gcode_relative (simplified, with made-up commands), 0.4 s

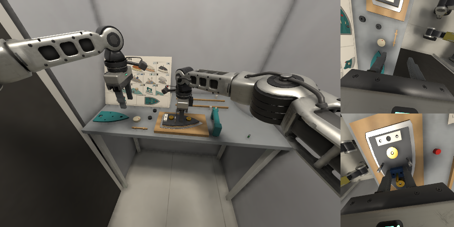R 567 -9 48, 0 1 -100, 100 -2 0, 31. L 501 217 172, 0 0 -100, -100 0 0, 58. Base. Camera 126 8 412, 79 7 -61, 9 -100 0

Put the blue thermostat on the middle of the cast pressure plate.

T1 G91 G1 X0.0 Y0.1 Z-2.2 A0.0 B0.0 C0.0 S26.4
